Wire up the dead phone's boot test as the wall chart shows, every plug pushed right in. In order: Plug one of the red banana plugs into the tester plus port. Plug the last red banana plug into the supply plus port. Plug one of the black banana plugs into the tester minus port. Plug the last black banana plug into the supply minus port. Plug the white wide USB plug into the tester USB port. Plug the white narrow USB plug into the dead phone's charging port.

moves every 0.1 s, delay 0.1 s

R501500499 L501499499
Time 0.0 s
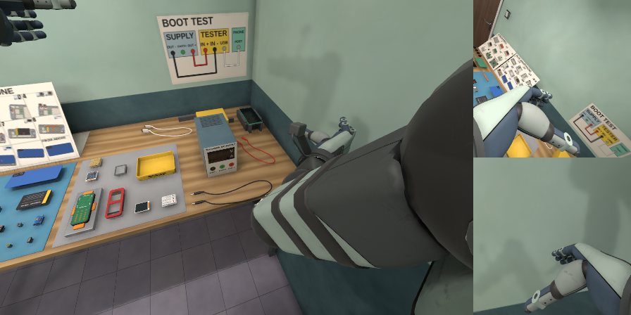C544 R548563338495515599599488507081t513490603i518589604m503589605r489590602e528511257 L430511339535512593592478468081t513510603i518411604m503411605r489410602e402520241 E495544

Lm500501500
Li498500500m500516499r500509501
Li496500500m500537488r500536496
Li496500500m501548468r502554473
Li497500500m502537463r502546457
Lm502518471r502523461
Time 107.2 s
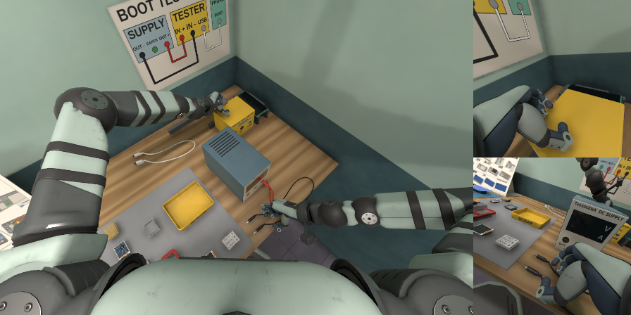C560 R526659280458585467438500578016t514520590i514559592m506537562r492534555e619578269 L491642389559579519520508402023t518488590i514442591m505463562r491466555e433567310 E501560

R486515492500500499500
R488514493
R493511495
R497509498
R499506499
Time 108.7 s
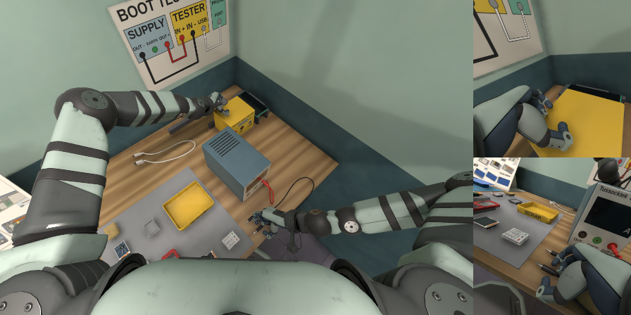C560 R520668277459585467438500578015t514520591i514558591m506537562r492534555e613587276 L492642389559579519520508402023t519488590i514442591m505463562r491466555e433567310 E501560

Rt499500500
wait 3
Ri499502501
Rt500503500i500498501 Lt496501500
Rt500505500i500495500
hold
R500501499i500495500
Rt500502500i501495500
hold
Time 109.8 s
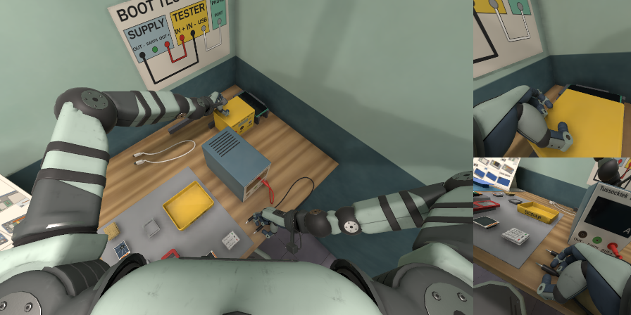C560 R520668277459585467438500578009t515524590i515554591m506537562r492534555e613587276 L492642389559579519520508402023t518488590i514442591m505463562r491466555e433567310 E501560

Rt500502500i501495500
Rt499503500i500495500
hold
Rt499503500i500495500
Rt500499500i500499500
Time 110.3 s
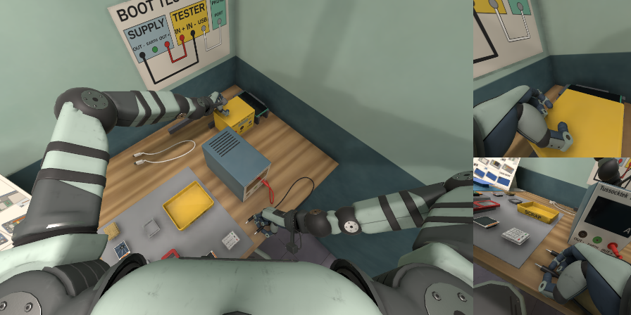C560 R520668277459585467438500578003t515527590i515547592m506537562r492534555e613587276 L492642389559579519520508402023t518488590i514442591m505463562r491466555e433567310 E501560

Rt500502498i500497498m500500499r500500499
Rt500505497i501495496m500500497r500500498
Ri501496497
Rt500503499i500497499m500500497r500500497
Rm500500497
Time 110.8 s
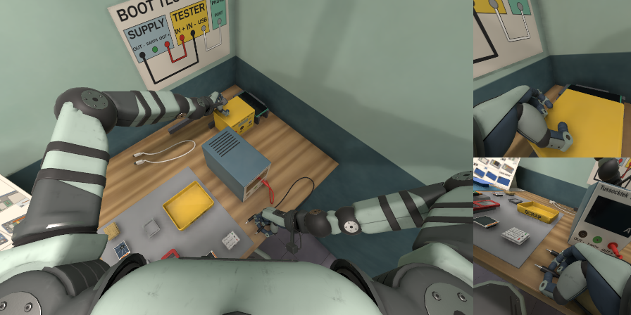C560 R520668277459585467438500578001t515528589i516545591m506537560r492534554e613587276 L492642389559579519520508402023t518488590i514442591m505463562r491466555e433567310 E501560

Rr500500498
Rm500500497r500500498
Rt501504499r500500498
R499499500i501496499m500500498r500500498
R500496500m500500498r500501498
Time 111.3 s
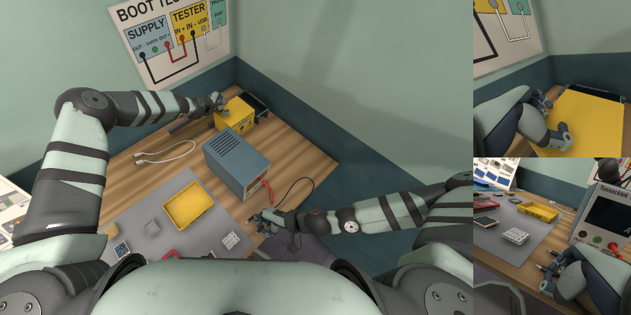C560 R520668277459585467438500578001t515528590i516545591m506537556r492534550e613587276 L492642389559579519520508402023t518488590i514442591m505463562r491466555e433567310 E501560

R500491499t500505499i501496498
R501486501500501500500
R503481505499503501500
R508476511497506502500i501495498m500500499r500501499
R513472518496510503500
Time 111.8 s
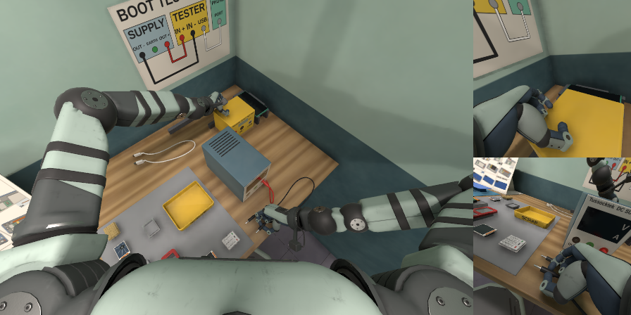C560 R521661278457584467440501580000t514528591i516545592m506537554r492535549e615583275 L492642389559579518520508402023t518488590i514442591m505463562r491466555e433567310 E501560

R518470524495515503500e518479471
R522470530493518504500e517482467
R524471534493520505500
R525472537493521505500
R523474538492520504500
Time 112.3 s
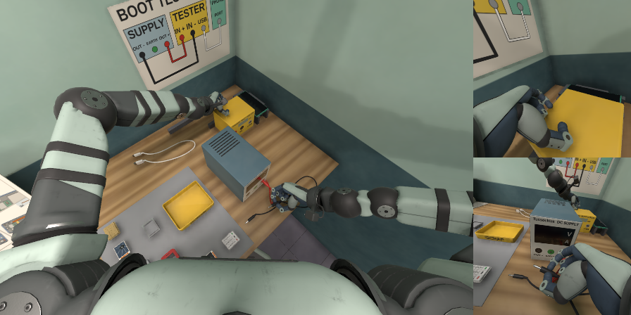C560 R532645293442577474467507594000t514528591i517545592m506537553r492536548e624572259 L492642389559579519520508402023t518488590i514442591m505463562r491466555e433567310 E501560

R520477540492520502500
R517480543491520500500 Lt497502500
R513484546491519497500
R510486550491519495500
R507488551490519494500t502505498e478474541
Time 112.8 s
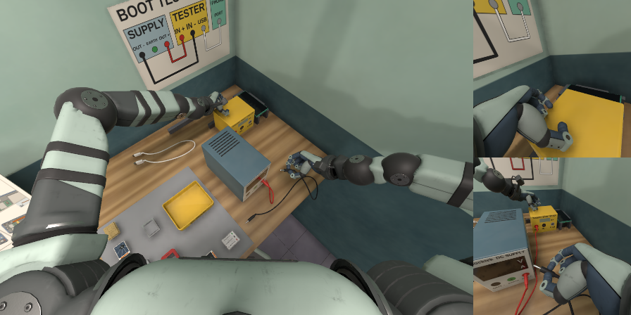C560 R541634317434574485502522598000t514528591i517545592m506537553r492536548e624565258 L491642389559579519520508402023t518488590i514442591m505463562r491466555e433567310 E501560

R504492550490518494500
R499498547489518495500i500495497
R491505542489518498500
R483514535488517501500
R476522531488517504500t501506497
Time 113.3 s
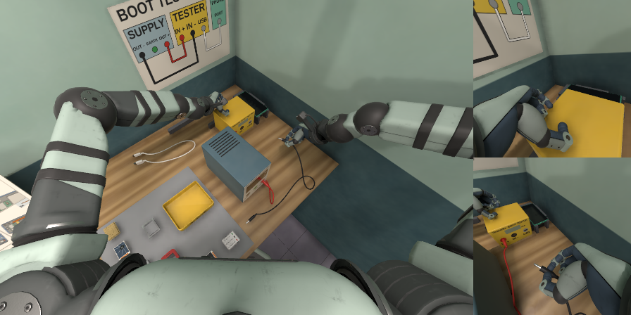C560 R541634341435576491534540585000t515528591i516545592m506537553r492536548e609553280 L492642389559579519520508402023t518488590i514442591m505463562r491466555e433567310 E501560

R471528526488517506500t501507497i501494496r500501499
R467532523488517508500t501508496i501493495m500501499
R466533522488516509500t501509496i501492495
R469531520489515508500t501510495i501491494 Lt498501500
R473526517491513506500
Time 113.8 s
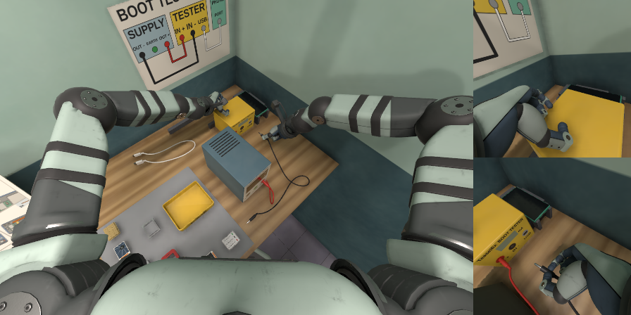C561 R524649355424565495549563560001t515528591i516545592m506538553r492537547e590562298 L492642389559579519520508402023t518488590i514442591m505463562r491466555e433567309 E501560

R479519513493510504500
R486513508496506503500 Lt497501500
R492508504498504502500t502509495
R496504502t502506497i499494496
R499501501t502505498i499495497 Lt496501500
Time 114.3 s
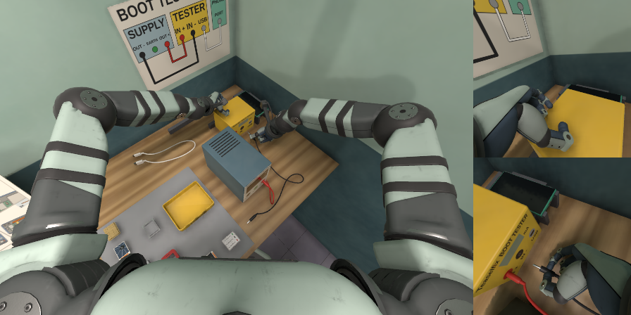C561 R516657360419559500552571547001t515528591i518545592m506538553r492537547e579571304 L492642389559579519520508402023t519488590i514442591m505463562r491466555e433567309 E501560

hold
Ri500496497m500500501
hold
hold
hold
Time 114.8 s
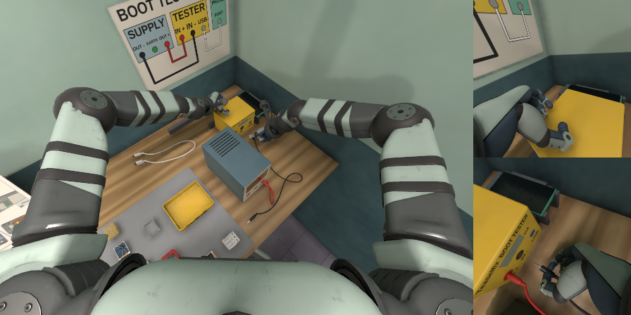C561 R516658360419559500552571547001t516528591i516545592m506538553r492537547e578572304 L492642389559579519520508402023t518488590i514442591m505463562r491466555e433567309 E501560

hold
hold
Lt496501500
hold
hold
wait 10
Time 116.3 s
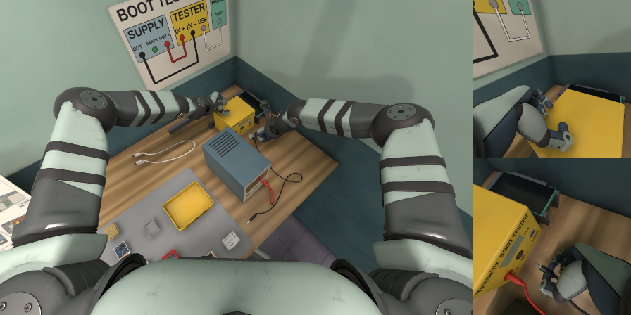C561 R516658360420559500552571547001t516528591i516545592m506538553r492537547e578572304 L492642389559579519520508402023t518488590i514442591m505463562r491466555e433567309 E501560

hold
hold
hold
hold
hold
Lt496501499
hold
hold
hold
Lt496501500
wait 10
R497500503498498499500
R494499507497496498500
R491499511496495496500t500505498i500496498r500499501
R491499512496495496500
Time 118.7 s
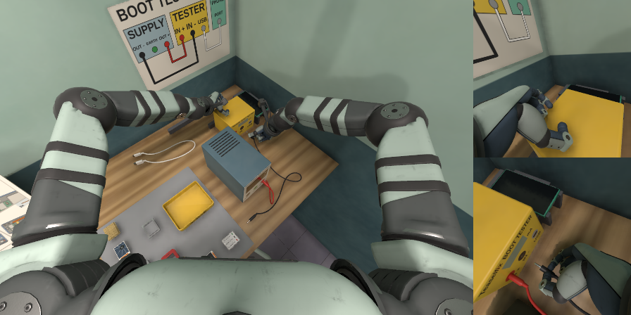C561 R514658362420560496552572547001t516528591i516545592m506538553r492537547e574572305 L492642389559579519520508402023t518488590i514442591m505463562r491466555e433567309 E501560

R492499510497497497500
R494499506
R495499504
R497500504
R497500503
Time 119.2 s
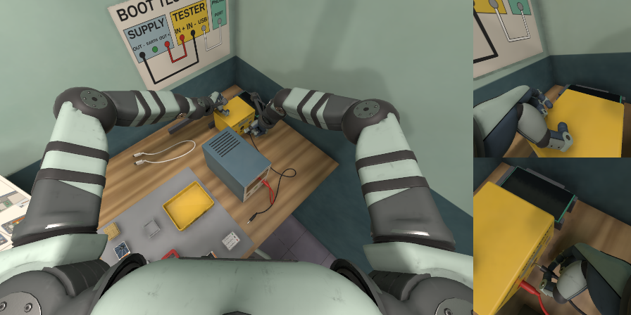C561 R511657366423563490553571546001t516528591i516545592m506538553r492536548e564572307 L492642389559579519520508402023t518488590i514442591m505463562r491466555e433566309 E501560

hold
hold
R499500500t501506497i501495497
Rt501505498i501496498r500501499
Rt501506497i501495497m500500499
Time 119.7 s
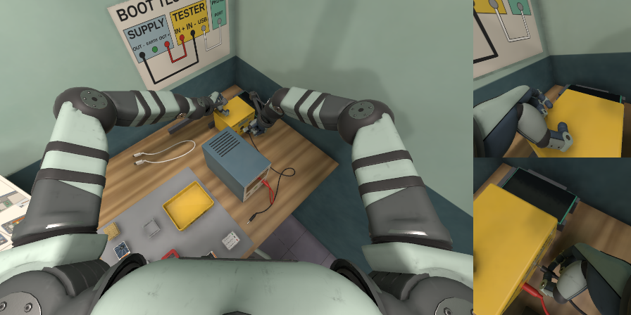C561 R510657367423563490553571546001t515529591i516545592m506538553r492536548e563573307 L492642389559579519520508402023t518488590i514442591m505463562r491466555e433567309 E501560

Ri501494497
Rt501508496i502493496
Ri502492495
Rt501509495i502491494
Rt501510495i499489493 Lt497501500
